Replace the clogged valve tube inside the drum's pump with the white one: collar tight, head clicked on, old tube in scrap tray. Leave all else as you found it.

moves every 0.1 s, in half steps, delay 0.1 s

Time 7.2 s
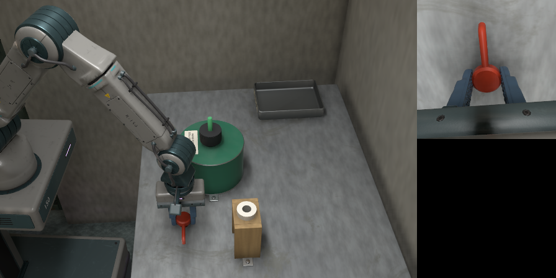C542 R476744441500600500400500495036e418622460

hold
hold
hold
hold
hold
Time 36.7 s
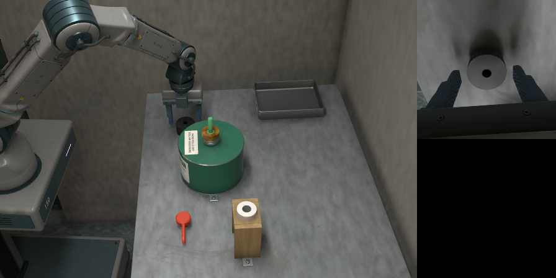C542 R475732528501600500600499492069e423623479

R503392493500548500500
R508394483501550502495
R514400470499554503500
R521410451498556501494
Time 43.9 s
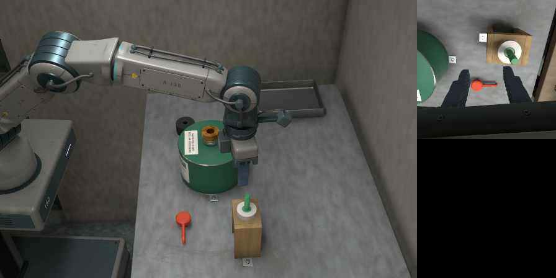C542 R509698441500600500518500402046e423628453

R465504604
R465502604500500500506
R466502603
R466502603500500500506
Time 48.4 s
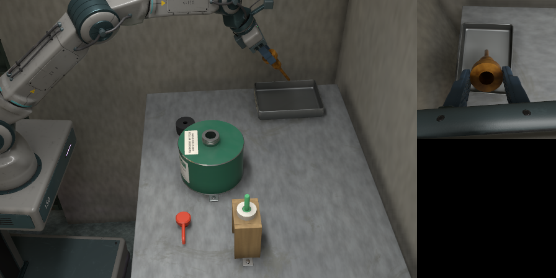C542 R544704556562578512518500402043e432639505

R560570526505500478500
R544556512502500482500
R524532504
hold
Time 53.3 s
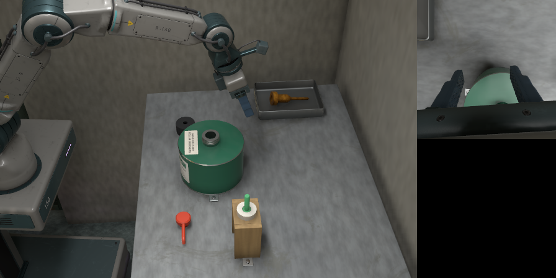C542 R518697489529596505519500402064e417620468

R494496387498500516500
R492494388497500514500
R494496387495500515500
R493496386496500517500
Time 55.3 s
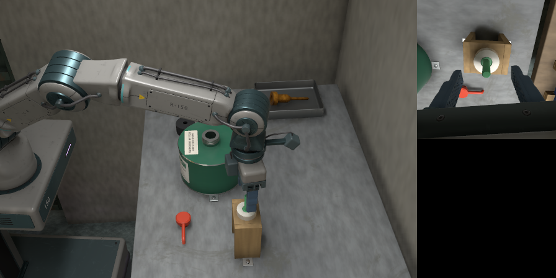C542 R514708425500600500518500402067e429639445

R498550501
R500544500
R500526500
Re499506491
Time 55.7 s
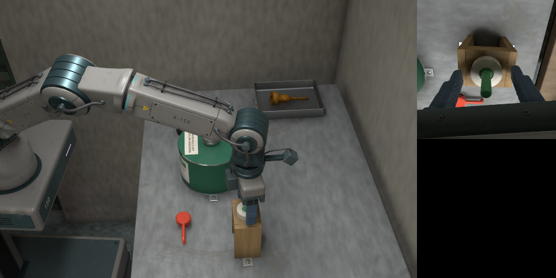C542 R514716425500600500518500402067e430641444

hold
R499498498500500500460
R500500500500500500460
R500500500500500500460
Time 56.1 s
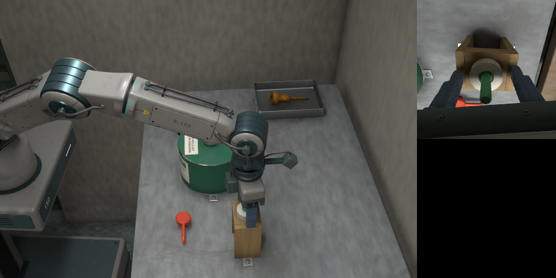C542 R514717425500600500518500402048e429641443

R500500500500500500490
R500500500500500500490
R500500500500500500490
hold
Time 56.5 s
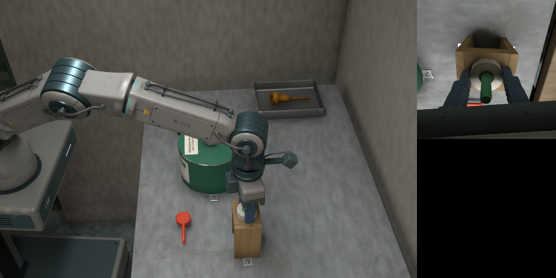C542 R514717425500600500518500402042e430641443

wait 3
R500466500
R500428500
R498394501
R498388501
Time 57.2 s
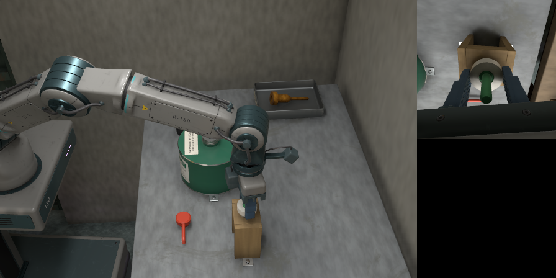C542 R514708425500600500518500402042e428638445

R500384504
R497388514
R486416545
R473446577
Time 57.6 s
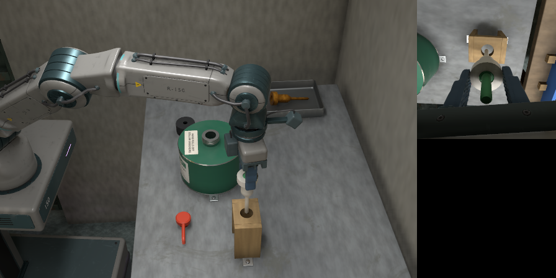C542 R514685427500600500518499402042e428635449

R465472604
R463484612
R464492614
R464492614
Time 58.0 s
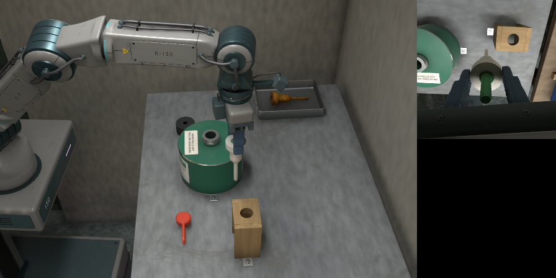C542 R507680447500600499518499402042e418623458

R462492615
R463492612
R464494609
R466496603501500502500e476478530
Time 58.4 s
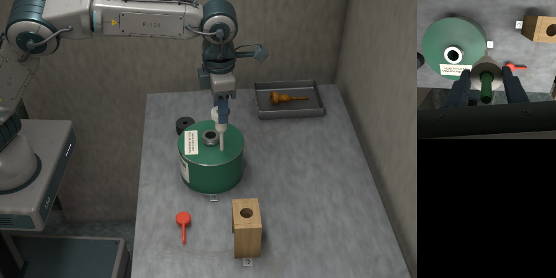C542 R499678470501600499518499402042e411615467

R474510578
R484526549
R492524522
hold
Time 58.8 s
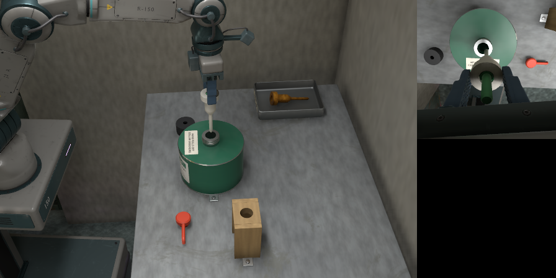C542 R495682485500600500518500402042e409613470

hold
hold
hold
R500524500
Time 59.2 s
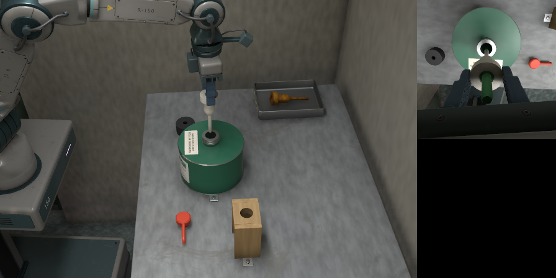C542 R495682485500600500518500402042e409613470

R500552500
R500576500
R502578499
R500572500
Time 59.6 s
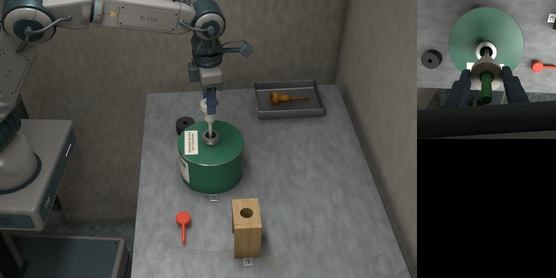C542 R495692485500600500518500402042e411615469

R500560500
R499550498
R499548498
R500546500
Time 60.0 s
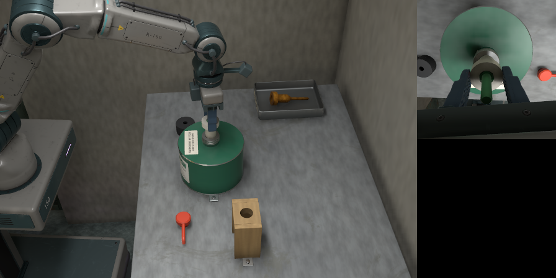C542 R495705485500600500518500402042e414617468

R500542500
R500526500
hold
hold
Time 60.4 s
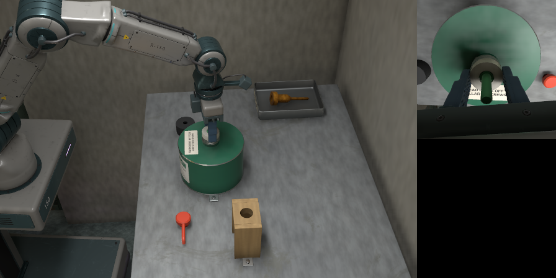C542 R495711485500600500518500402042e416618468

R502502499500500500522
hold
hold
hold
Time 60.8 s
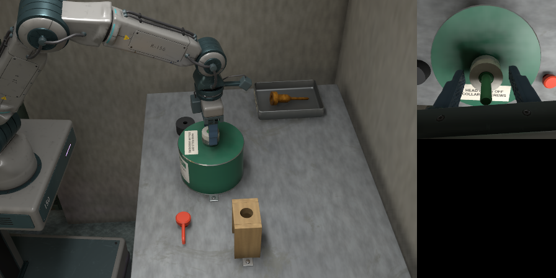C542 R495712485500600500518500402064e416618468

R498494501
R500468500500492500500
R500434500500484500500
R498410501500472500503
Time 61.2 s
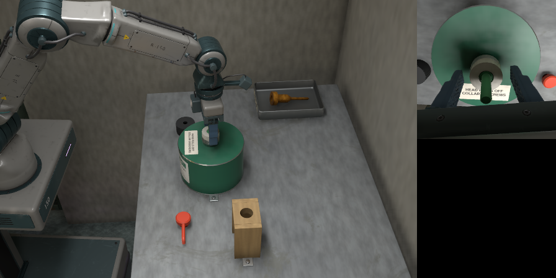C542 R495706485500600500523500403064e414617468

R494408509500462500504
R484438534500454500500
R473474565500454500500e482488509
R460506590500452500500
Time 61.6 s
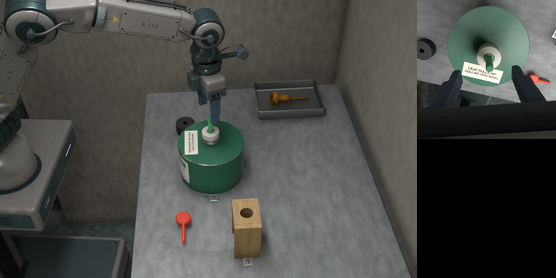C542 R493693489500600500547500412068e409614470

R457518599500452500504
R453524604500452500500
R455530603501450502503
R458542596501446502500
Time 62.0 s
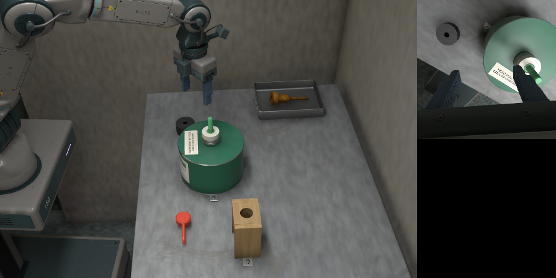C542 R483697512500600499576500435075e408612474

R461558587502442499500
R467580571502442499500
R476594551500442500504
R486606530500444500500
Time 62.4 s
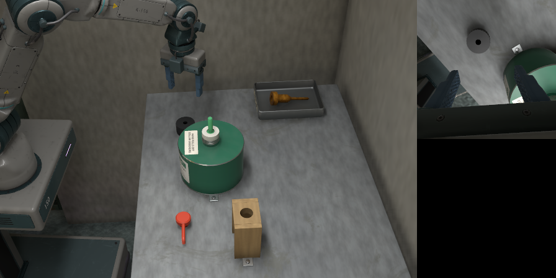C542 R476709525500600500594500466079e413616478

R494606516500450500500
R496590505500460500500e549540492
R500568500500470500500e538534489
R499538498502484499500e520518494
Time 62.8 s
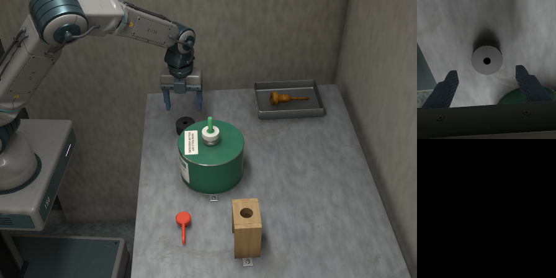C542 R475729529500600499600500498079e423623477

hold
R500500500
hold
hold
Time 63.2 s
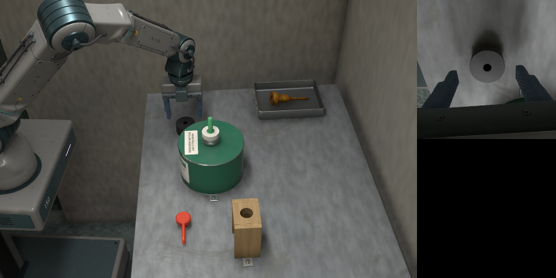C542 R475732528500600500600500503079e424624477

R501526497
R502552496
R501566497
R502554499
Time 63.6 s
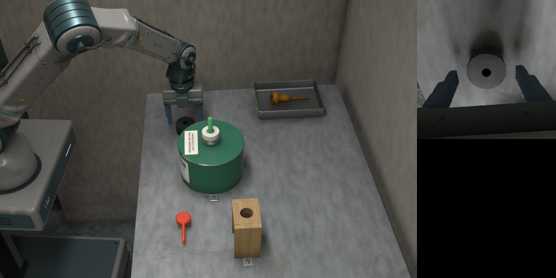C542 R475742528500600500600500502079e428628478

R499532498500500500500
hold
hold
R500498500500500500460
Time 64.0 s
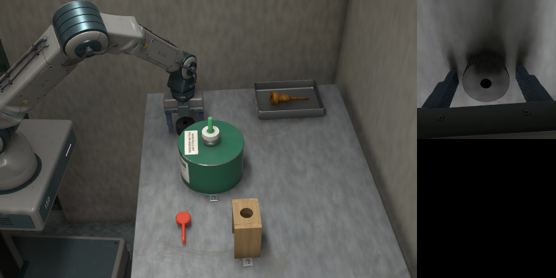C542 R475745528500600500600500502079e429629479

R501500502500500500460
R500500500500500500460
R500500500500500500490
R500500500500500500490
R500500500500500500490
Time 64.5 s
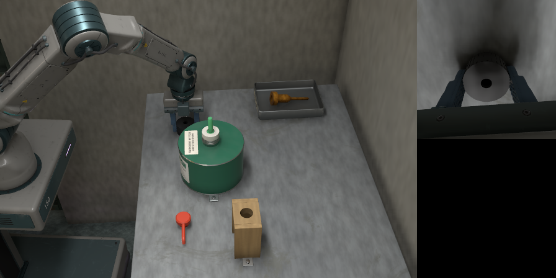C542 R475745528500600500600500502054e429629479

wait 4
R500468500500494500500
R500436500500488500500
R500406500500472500500
R500396500500458500500
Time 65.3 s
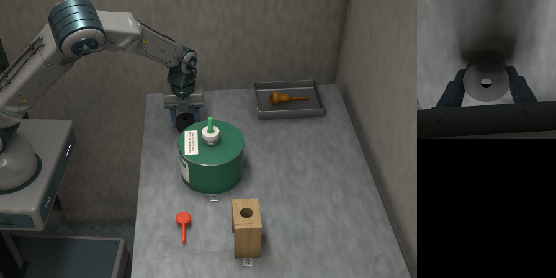C542 R475736528500600500600500508054e425625476

R501390497501450502500
R501390494501448502500
R507394481501444502500
R515398469500442500500
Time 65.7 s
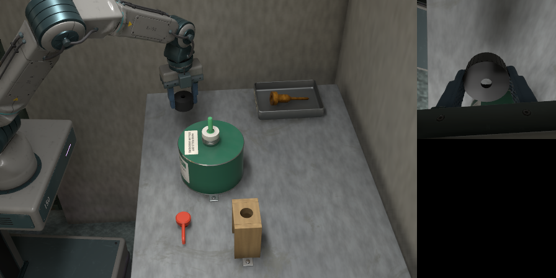C542 R476712527500600500589500546054e417619471

R523410447500438500500e481492455
R530426433500438500500
R538446416500440500500
R540462407500444500500
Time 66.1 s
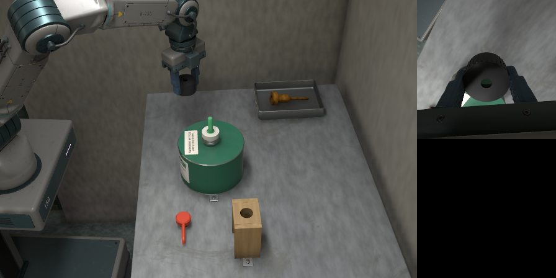C542 R481697516500600500566500575054e414618461

R542472404500446500500
R544478402500448500500
R543482405500452500500
R539486413500456500500
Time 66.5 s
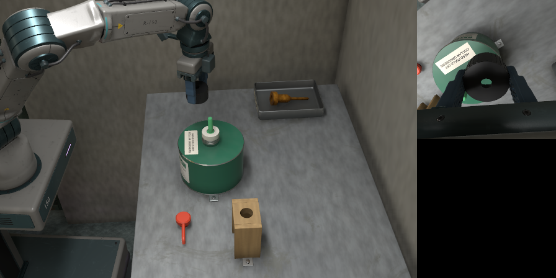C542 R489692497500600500534500594054e415622451

R529504434500466500500
R519522459500478500500
R508522483
hold
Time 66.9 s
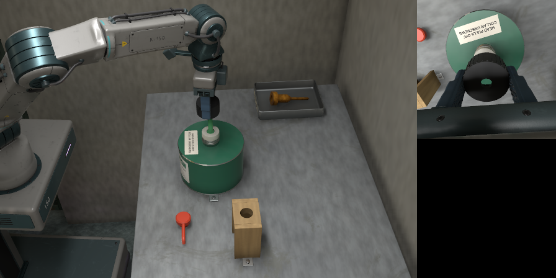C542 R495694485500600500513500599054e417626446

hold
hold
hold
R501524502
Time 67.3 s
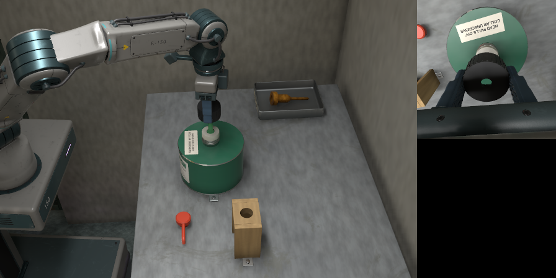C542 R495694485500600500513500599054e416626446

R503546501
R503558501e516522487
R502550499
R500542500
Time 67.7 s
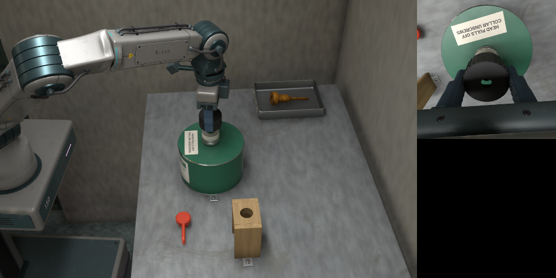C542 R495703485500600500513500599054e419629444

R499536498
R500524500
hold
hold
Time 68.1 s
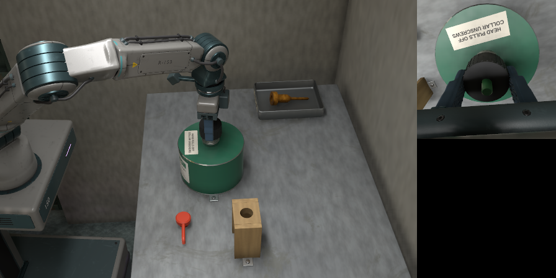C542 R495708485500600500513500599054e420630444

hold
R500514500
R500526500500506500500
R500524500500544500500
R500510500500584500500
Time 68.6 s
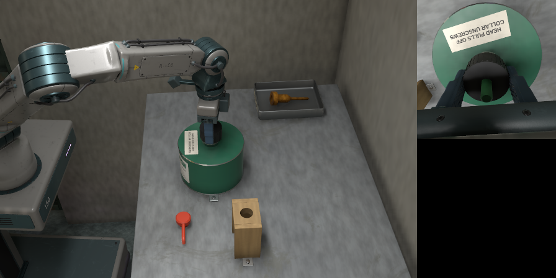C542 R495712485499600500524500597054e421631444

R499504498497608499500
R500504500497614499500
R500504500497616499500e493478533
R500504500498616501500
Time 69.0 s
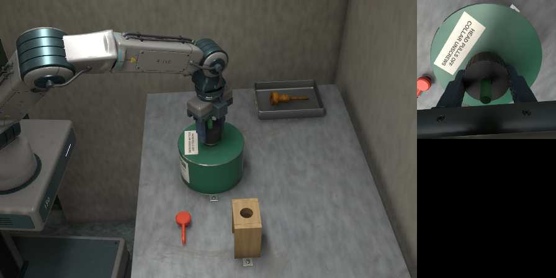C542 R495712485500600501584499554054e419626450

R501504502498614501500
R503504501498614501500
R504504502498614501500
R504504502498614501500
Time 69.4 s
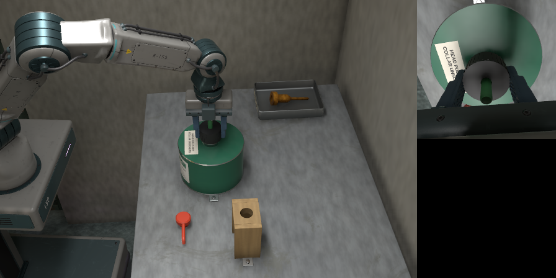C542 R494712485501600501598499478054e417622457

R504504502499614503500
R506504501499616503500
R506504501499616503500e504496528
R507504500499614503500
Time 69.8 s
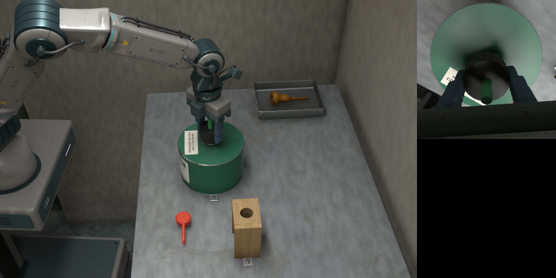C542 R494712485501600500553499415054e416619464

R508504502499614503500
R507504500499616503500
R509504499501616502500
R509504499501614502500
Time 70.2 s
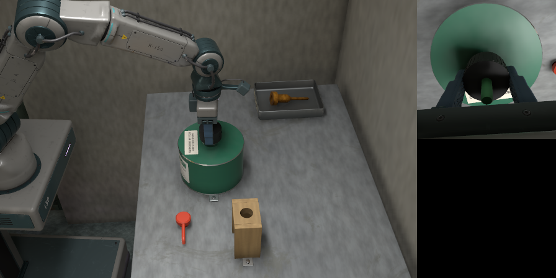C542 R494712485501600500477500403054e415617470

R509504499501614502500
R508504497501614502500
R508504497501616502500
R507504496501616502500e505504518
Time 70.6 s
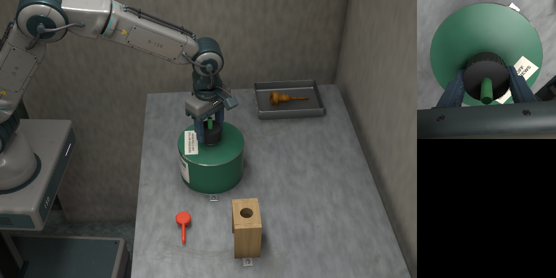C542 R494712485501600499410500457054e415617477

R507504496501616502500
R506504494501614502500
R506504494501614502500
R504504495501614502500
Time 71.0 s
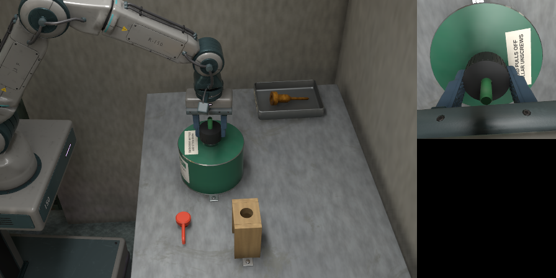C542 R495712485500600499406500533054e415617481

R504504495500616500500
R502504496500608500500
R502504496500572500500
hold
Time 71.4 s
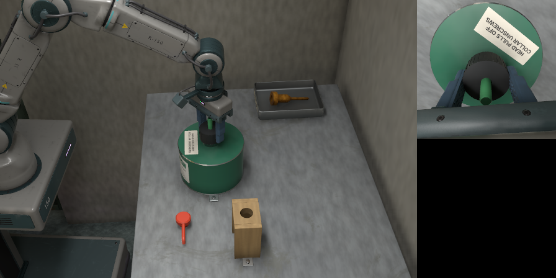C542 R495712485500600500442500581054e415617486

R502504496500506500500
hold
hold
R501504497500500500515
hold
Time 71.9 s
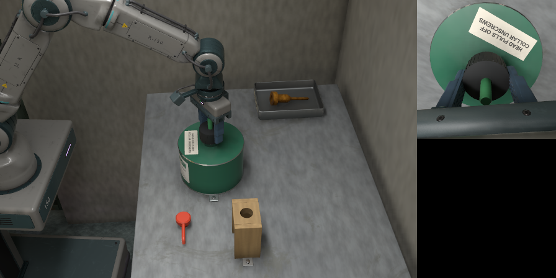C542 R495712485500600499442501582066e415617486

R501502497
hold
R500500500500474500500
R500500500502430499500
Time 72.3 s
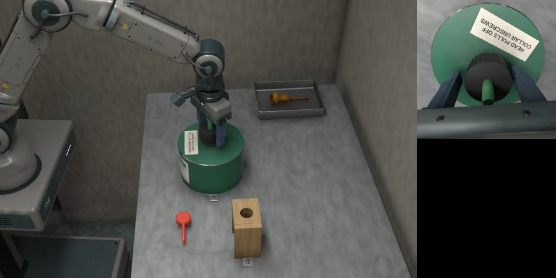C542 R495713485500600500442500581069e415617486

R497500499502396499500
R497498499500382500500e500498467
R498498501500380500500
R500500500501380502500
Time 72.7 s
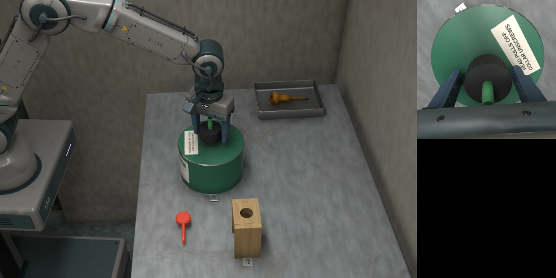C542 R495713485500600500401500514069e415617480

R499500498501380502500
R499500498500380500500
R499500498502380499500
R500500500502380499500
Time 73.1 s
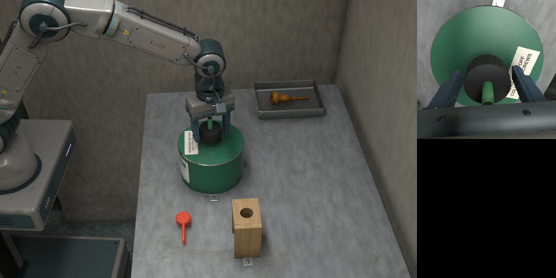C542 R495713485500600500417500444069e415617475

R500500500500380500500
R500500500500380500500e504506466
R500500500500380500500
R502500499501380502500
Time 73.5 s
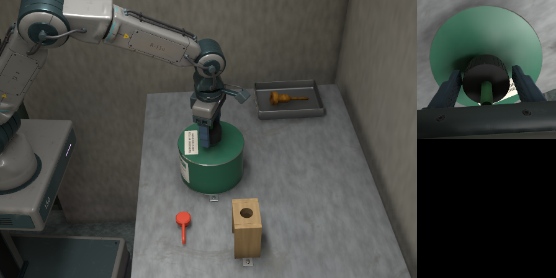C542 R495713485500600500486500401069e416618468

R500500500500380500500
R500500500502380499500
R497500499502380499500
R499500498501382502500
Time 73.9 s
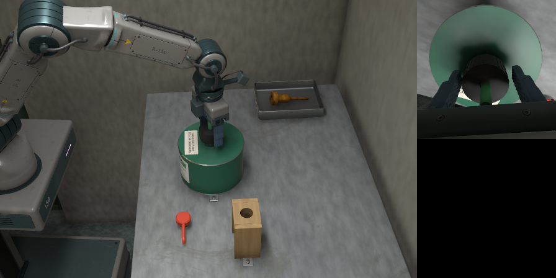C542 R495713485500600500564500423069e417620462

R500500500500380500500e507516462
R500500500500380500500
R499500498500380500500
R500500500500380500500
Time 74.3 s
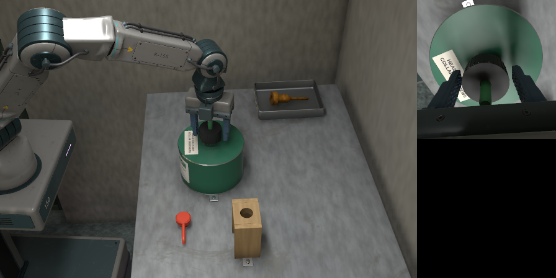C542 R495713485500600500600500506069e418623455

R500500500502406499500
R500500500502450499500
hold
hold
